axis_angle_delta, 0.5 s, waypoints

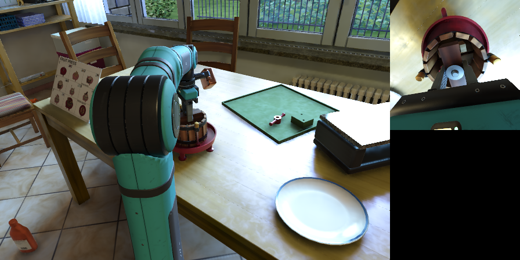R 425 464 924, -1 0 -100, 19 98 0, 35. Camera -28 -317 1431, 44 72 -54, 83 -56 -6

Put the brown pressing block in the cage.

position: 0.0 0.0 -1.4; rotation: 0.70 -0.09 -0.70 0.4; gripper: 2.4
